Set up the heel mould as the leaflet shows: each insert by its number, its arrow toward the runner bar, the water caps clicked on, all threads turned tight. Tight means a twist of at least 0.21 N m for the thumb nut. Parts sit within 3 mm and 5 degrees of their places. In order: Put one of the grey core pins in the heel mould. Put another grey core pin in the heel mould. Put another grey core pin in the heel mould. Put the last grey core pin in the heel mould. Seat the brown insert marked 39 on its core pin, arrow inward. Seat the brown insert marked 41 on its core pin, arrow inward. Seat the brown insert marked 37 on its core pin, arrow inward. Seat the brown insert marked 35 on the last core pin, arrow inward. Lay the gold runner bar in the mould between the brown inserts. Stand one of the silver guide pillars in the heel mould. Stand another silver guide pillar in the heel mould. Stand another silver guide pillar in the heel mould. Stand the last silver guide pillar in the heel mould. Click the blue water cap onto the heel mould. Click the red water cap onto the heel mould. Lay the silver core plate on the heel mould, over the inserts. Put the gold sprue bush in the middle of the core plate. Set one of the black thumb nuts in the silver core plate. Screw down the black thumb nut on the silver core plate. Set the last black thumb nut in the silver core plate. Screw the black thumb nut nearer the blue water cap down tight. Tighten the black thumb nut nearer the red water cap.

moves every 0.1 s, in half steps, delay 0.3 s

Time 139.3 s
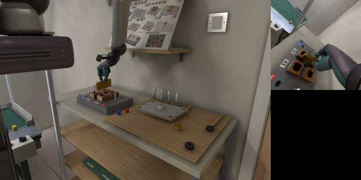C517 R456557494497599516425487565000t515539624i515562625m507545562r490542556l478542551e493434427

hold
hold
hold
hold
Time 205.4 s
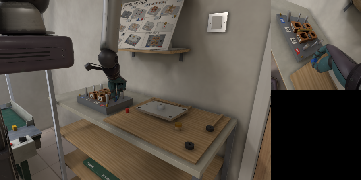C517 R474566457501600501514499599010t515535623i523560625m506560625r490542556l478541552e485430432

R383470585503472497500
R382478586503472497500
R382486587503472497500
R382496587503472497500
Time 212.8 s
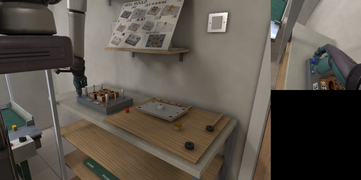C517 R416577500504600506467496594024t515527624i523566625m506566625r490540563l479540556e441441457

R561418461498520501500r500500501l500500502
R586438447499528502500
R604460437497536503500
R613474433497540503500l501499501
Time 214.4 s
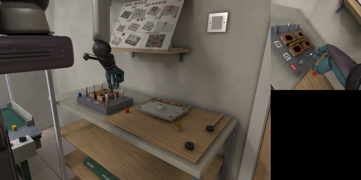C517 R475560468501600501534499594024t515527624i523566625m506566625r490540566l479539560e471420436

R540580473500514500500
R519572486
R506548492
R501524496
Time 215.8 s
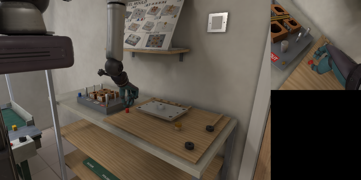C517 R491578459500600500551500586025t515527624i523566625m506567625r490540566l479539560e486439436

hold
hold
hold
hold
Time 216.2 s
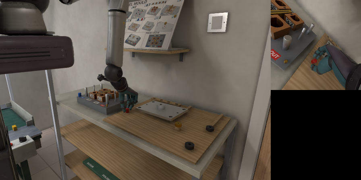C517 R490584459500600500551500586027t515526624i523568625m506568625r490540566l479539560e487445438

Rt500504500i500491500m500495500
hold
Ri500497500
Rt500503500i500497500m500495500
Rm500495500
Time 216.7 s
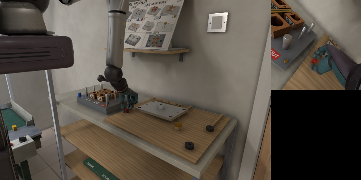C517 R490584459500600500551500586022t515528624i523564625m506566625r490540566l479539560e487446438

Rt500503500
Rt500503500
Rt500501500
Rt500506498i500497499m500496498r500501498l500501498
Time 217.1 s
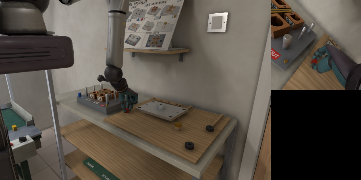C517 R490584459500600500551500586014t515531624i523560625m506560625r490540566l479539560e487446438

Rt501509497i499496498m500495497r500500497l500500497
Ri499496499
Rt501511497i499495499m500494498r500500497l501500497
Rm500494498r500500497
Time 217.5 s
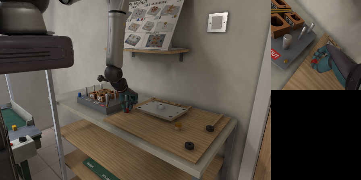C517 R490584459500600500551500586012t515532624i524558625m506559625r490540565l479539559e487446438

Rt500511497l501501498
Ri499494498m500493498r499500497l500500498
Rl500500498
R498496499t500512496m499493497r500500497l500500498
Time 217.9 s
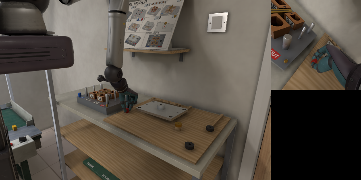C517 R490584459500600500551500586010t516533624i523558625m506559625r491540561l479539555e487446438

R491474498500504500500t500513496l500501498
R477452499500510500500
R446436500502522499500r500501499
R412436499504532499500l500501499
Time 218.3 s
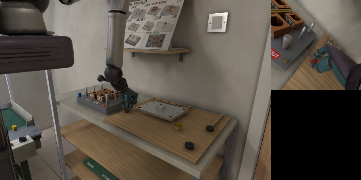C517 R490584459500600500551500586009t516533624i523557625m506558625r490540559l479540553e487446438

R391438499506540498500t500514496i499494498m500493497r499501499
R388446496506542498500t500516494i499493497m500492496r499501499
R405464495506538498500t500516495r499501499e410482541
R429488494504528499500i499492497m500491496r500502499
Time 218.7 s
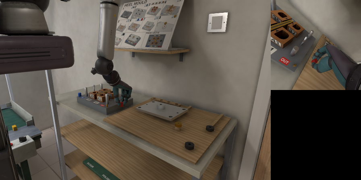C517 R481575459500600501562499579009t516533624i523557625m506558625r491541557l479541551e480438441

R459506496502518499500
R480516496
R493516496
R497512497
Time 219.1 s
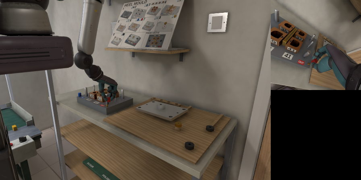C517 R466570459502600504576496565008t515534624i524557624m506558625r490542556l478541551e466434447

R499506498
R499504498
hold
hold
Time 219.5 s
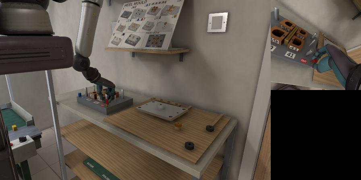C517 R465572458502600504578496563008t515534624i524556624m506558625r490543556l478541551e464438450

hold
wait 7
R498500501495500497500
R497500503491500497500
R497502503
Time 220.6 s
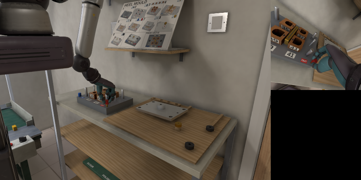C517 R465573459502600504578496563008t515534624i524556624m506558625r490543556l478541551e464438450

R498502501
R499504498t501517494
R501504498
R501506498
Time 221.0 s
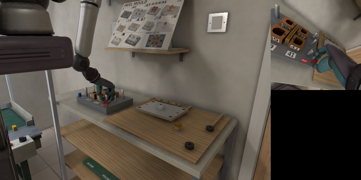C517 R464573459503600500577497563008t515534624i524556624m506558625r490543556l478541551e462438451

R501506498
R501508498
R499508498
hold
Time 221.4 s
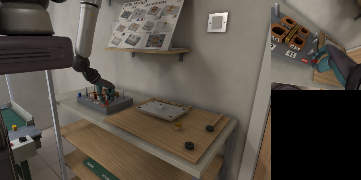C517 R464574459503600500577498563008t515534624i524556625m506558625r490543556l478541551e462438451

R499502498
hold
hold
R499504496501500498500
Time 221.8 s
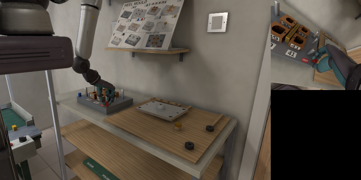C517 R464575459503600500578498563008t515534624i524556625m506558625r490543556l478541551e462440451

R499508496503500497500
R499512496
R499512498
R499510498
R499510498
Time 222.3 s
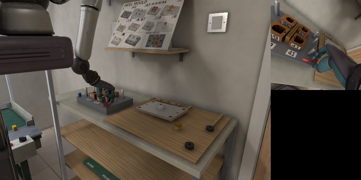C517 R464576459504600501578496563008t515534624i524556625m506558625r490543556l478541551e462441452

R499512498
R499512498
hold
hold
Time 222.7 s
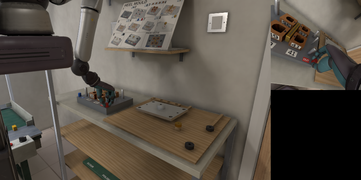C517 R464577459505600501578496563008t515534624i524556624m506558625r490543556l478541551e462443453

R499504498
R499500498
R499496498
R499492498
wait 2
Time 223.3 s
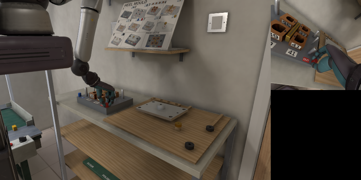C517 R464577459505600501578496563008t515534624i524556624m506558625r490543556l478541551e462443453

hold
Rt501513496i498495498m500493497
Rt500504499i499498499m500498499
Rt500499500i500501500m500501500
Rt500497500i501503500m500503500
Rt500495500i501505500m500505500
Rt500494500i500509500m500508499r500500503l500500503
Rr500499504l500499503
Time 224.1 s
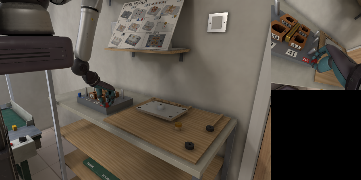C517 R464577459504600501577496563010t515533624i524557625m506559625r490543556l478541551e462442452

Rt500498500m500503500r500498507l501498506
Rr500499504l500499504
Rr500501503l500500503
R499496498r500500502l500500502
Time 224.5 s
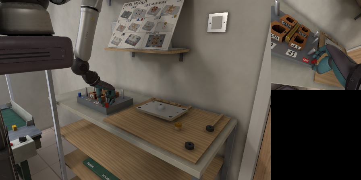C517 R464576459504600501577496563024t515527624i524565625m506567625r490542558l478541553e461442452

R499482498
R499466498
R501456496r500500502l500500501
R501458496r500500502
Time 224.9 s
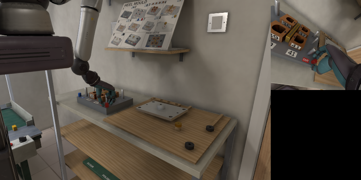C517 R464576459504600501577496563026t515526624i524567625m506567625r490542563l478540557e461442452

R501470496r500499501
Rl501499501
hold
R499498498
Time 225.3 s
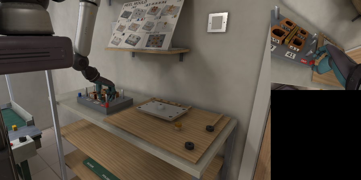C517 R464571459505600501577496563026t515526624i524567625m506567625r490541566l478540559e461436450

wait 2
R525486499500488500500t500487500i500513500m500513500
R554474499500474500500t500485500i500515500m500515500
R596476499501456502500
R623486499499442502500
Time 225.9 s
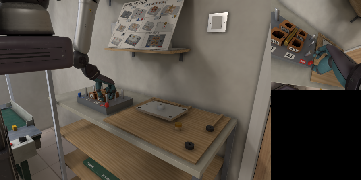C517 R464569459504600501577496563026t515526624i524567625m506567625r490540566l479539560e460434449

R641498497499434502500
R647502496499430502500
R642502493499432502500
R635502491499436502500
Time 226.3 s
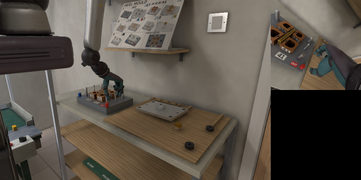C517 R476566460503600502564496577054t515512624i524582625m506582625r490540566l479539560e471429442

R619502492498444501500
R598502492500456500500e601532355
R579500493500464500500
R568498496500472500500e566540384
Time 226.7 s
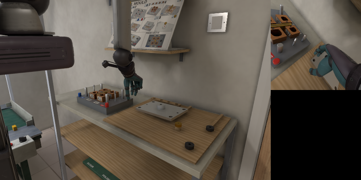C517 R498567461501600502531498595056t515511624i524582625m506582625r490540566l479539560e492428423

R564498498501474498500e542534425
R569500500501472498500e514522485
R590504500499460498500e489520555
R606508498498448501500e481532589
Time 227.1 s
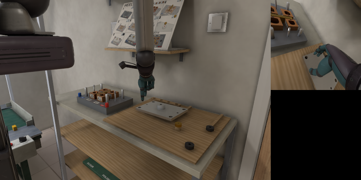C517 R512567460500600501508499600056t515511624i524582625m506582625r490540566l479539560e507433402

R591522496494452502500e489550581
R562534492494464502500
R531532493
hold
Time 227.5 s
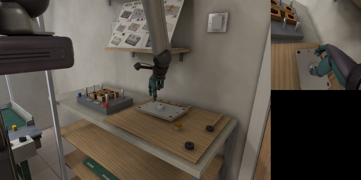C517 R526568461501600502489498599056t515511624i524582625m506582625r490540566l479539560e508437404

hold
hold
hold
hold
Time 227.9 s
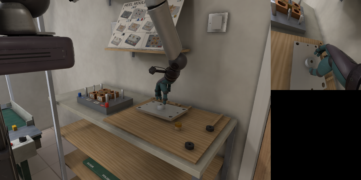C517 R535572460500600500473500596056t515511624i524582625m506582625r490540566l479539560e508445411

hold
R496518499496500495500
R494536500493500490500
R492546500
R494542500
R498528499
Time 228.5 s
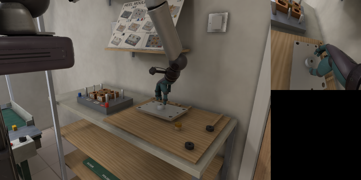C517 R535573461501600500473501596056t515511624i524582625m506582625r490540566l479539560e508445411

R498514499499500498500
hold
hold
hold
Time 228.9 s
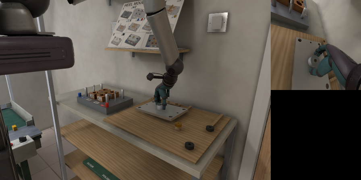C517 R534580461504600497473504596056t515511624i524582625m506582625r490540566l479539560e508449413

Rt500506500i500495500m500495500
hold
Ri500495500m500495500
R499498498t500504500i500495500m500495500
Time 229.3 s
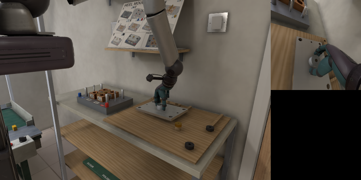C517 R534581461505600496473505596055t515511624i524582625m506582625r490540566l479539560e508450413

Rt500504500m500495500
Ri500496500m500495500
Rt500503501i500496501m501500500
Rt500503501m500501500
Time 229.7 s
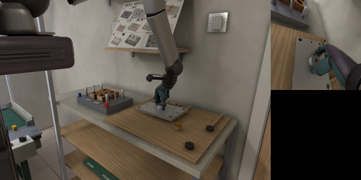C517 R534581461505600496473505596042t515518624i524575625m506575625r490540566l479539560e508450413

Rt499500500i499500500m500498499
Rt501514497i499494498m500491497r500500499l500501499
Rt502525493i498488497m500486496r500500497l500500497
Rt502526492i499487497m500486496l501500497
Rt502527492i498485497m499485496r500500497l501500497
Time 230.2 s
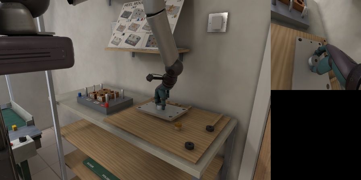C517 R534581461505600496473505596039t515520625i524573626m506575625r490540566l479539560e508450413

Rr500500497l501501497
Rt502527491i498485496m500485495
Rt503529491i498485496m500485495r500500497l500500498
Rt503529490i498484496r500500497l500500498
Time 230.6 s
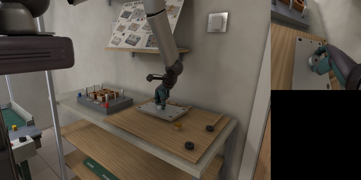C517 R534581461505600496473505596034t515523624i524572625m506573625r490540562l479539556e508450413

Rt503531489i498483495m500483494l500500498
Rt503532489r500501498l500501498
R493484498t504533488i498482495
R480456497t504535487i498481495m500482494l500501499
R453430497t504536486m499481493r499501499l500501499
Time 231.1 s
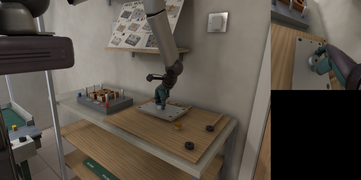C517 R534581461505600496473505596034t515523624i524572625m506572625r491540559l479540553e508450413

R422410498m499481493e475402480
R393400497i497481494r499501499l500501499
R378404497501498502500
R371410503
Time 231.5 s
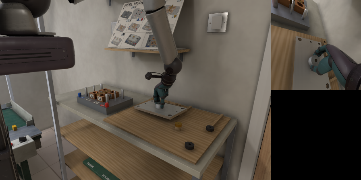C517 R532577460505600496474505596034t515523624i524571625m506572625r490541557l479541552e507445412

R367420510501498502500r500502499
R365430522501498502500e473444473
R364438532503496503500e482462474
R368448546e492484481
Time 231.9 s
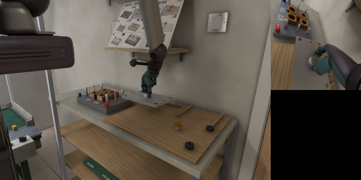C517 R514563460505600497473504596033t515523624i524572625m505572625r490542556l478542551e502429408

R370460560503496503500e486494515
R374474573e461492564
R379488584501496504500
R384498595503496503500
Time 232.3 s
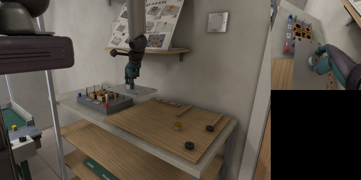C517 R493553465504600498472503596033t515523624i524572625m505572625r490543556l478542551e499421403

R390506600503496503500
R398508597505496503500
R408508590
R428508572502498501500
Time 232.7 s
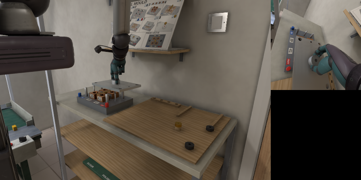C517 R473551478502600498470502595033t515523624i524572625m505572625r490543556l478542551e491420415

R453512545502498501500
R477514521
R491510505
R498506499
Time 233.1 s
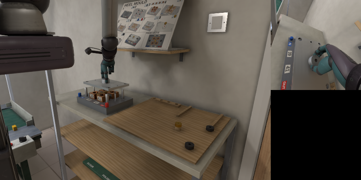C517 R457554493501600500468500595033t515523624i524572625m505572625r490543556l478542551e479422432

hold
R498496499
hold
hold
